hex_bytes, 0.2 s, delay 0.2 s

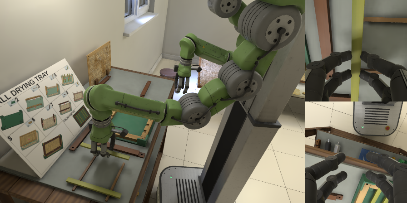R 203 539 937, 0 100 0, 6 0 -100, 33, tips 18 -25 147, 18 24 147, -18 24 147, -18 -24 147. L -125 596 520, 1 100 6, -25 6 -97, 9, tips 18 12 145, 18 -13 146, -18 -13 145, -18 12 145. Base. Camera 665, 5 56 83, 100 -10 0

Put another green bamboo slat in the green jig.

800800800800800800BD38008008008008008008008008008008008008364EA89F84C7F8800FFF800800800800800800800800800800800800800800800
